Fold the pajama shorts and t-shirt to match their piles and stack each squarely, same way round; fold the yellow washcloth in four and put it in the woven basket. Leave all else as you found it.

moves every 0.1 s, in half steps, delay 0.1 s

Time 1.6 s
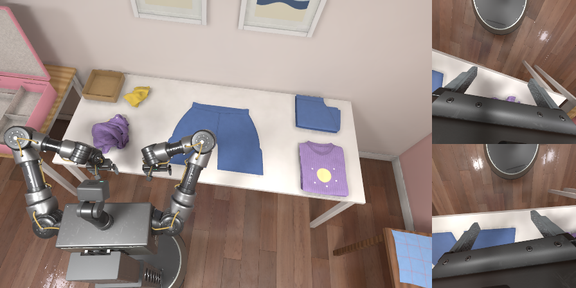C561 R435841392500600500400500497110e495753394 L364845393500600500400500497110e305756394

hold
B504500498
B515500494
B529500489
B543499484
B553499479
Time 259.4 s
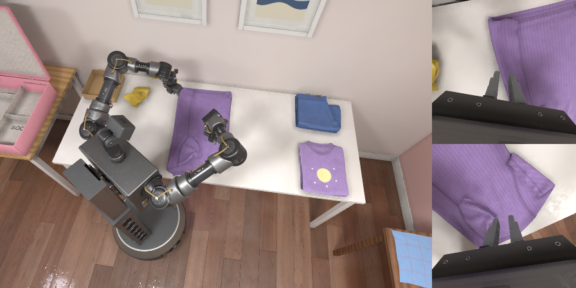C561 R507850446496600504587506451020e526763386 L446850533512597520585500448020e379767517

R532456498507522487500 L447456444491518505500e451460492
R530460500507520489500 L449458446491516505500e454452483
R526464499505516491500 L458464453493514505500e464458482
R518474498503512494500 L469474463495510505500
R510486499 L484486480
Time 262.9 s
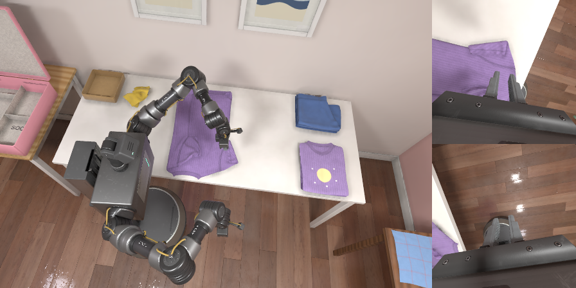C561 R522838322514599500495501400020e476756274 L524838432515599499495500400020e480755482

R502502504 L502502504 B515501538
L502502504 B520501550
R502502504 B525501559
R502500504500498500500 L500500504500498500500 B528502567
B530502574
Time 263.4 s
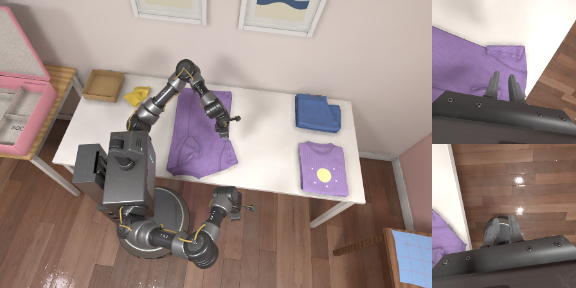C561 R537838343514599502510501400020e499756289 L523838452515599501510500401020e472755495

B531502577
R498498502 B532502578
L498500500 B532502578
B531502575
B529502570
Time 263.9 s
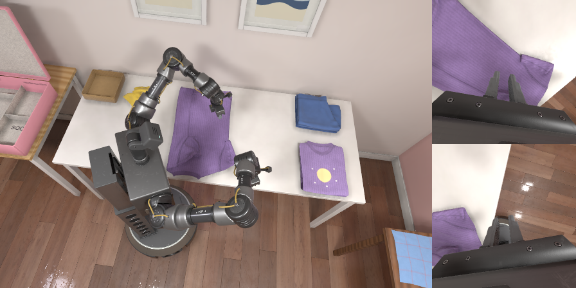C561 R558838387513599506538501407020e536756324 L514838488514599505538500408020e453755515

B525502561
B521501551
R498498496 B516501540
R499498494 L500496496 B512501529
L502498496 B507501516
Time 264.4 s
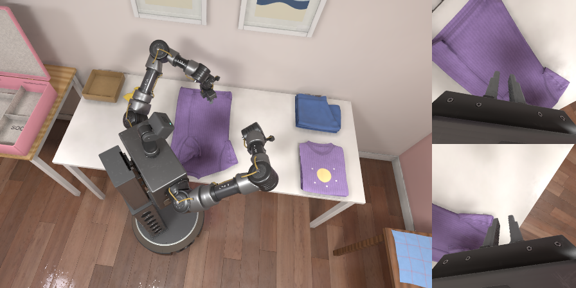C561 R564838424511599508557500418020e556756357 L500838513512599508557499418020e435755526

R499498494 L504498496500502500500
R499500494500502500500
hold
hold
R500500502
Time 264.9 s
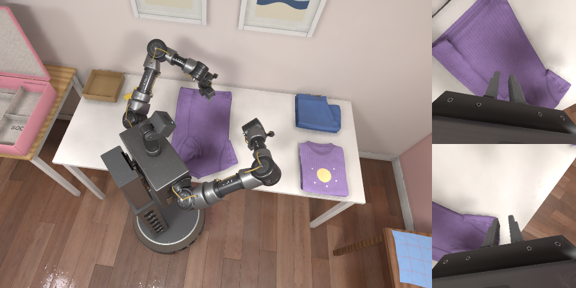C561 R565838427511599508558500419020e559756362 L499838515512599508558500419020e433755527

hold
hold
hold
R490508503500494500506 L509508507502494498508
R481518506498486502500 L518518520504488498500
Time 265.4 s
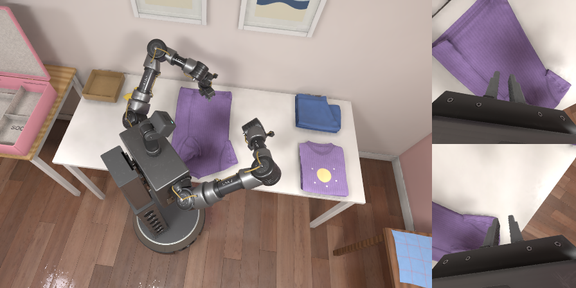C561 R565838428511599508558500419020e559756362 L499838515512599508558500419020e433755527

R469530512496478504500 L532530532508482497500
R463538514496472504500 L539538540509476495500
R458542517496470504500 L543542543511474493500
R455544515496470504500 L546544545511472493500
R454542516497470506500 L546542545511472493500
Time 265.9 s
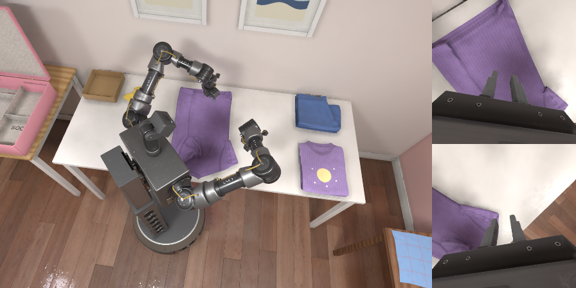C561 R558845430507599507572500431026e560759366 L506845523514598516571502429028e440760527

R455542515497468506500 L544544545511472493500
R461542513496468504500 L544542545511474493500
R465540508496472502500 L544540547509474495500
R470538504496474502500 L542538549507474495500e548530482
R476536499496476502500 L540536550507474495500
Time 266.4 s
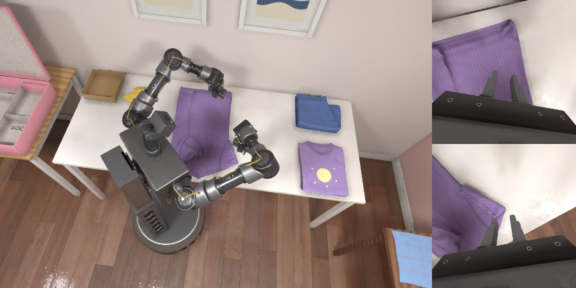C561 R546857434501600505589501454026e560766375 L519857536513595528587503450028e454771524

R480534498498478500500 L540534550507476495500
R480534498498478500500 L542536549505476495500
R480536498498478500500e497512523 L540538552505474495500
R482536498496478500500e497512523 L540538550505474495500
R482536498496478498500 L540536550507474495500
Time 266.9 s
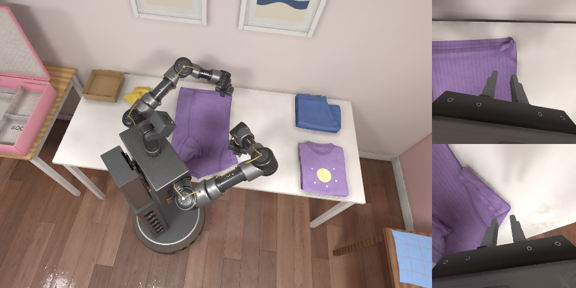C561 R542865434500600503595501470026e561769379 L528865547510593534595502468028e464779520

R482534498498478500500 L540534548508476497500
R484528498498482500500 L535528540506480497500
R488520497498486500500 L526520529504486498500
R494510499 L514510516504492498500e520534482
Le509522493
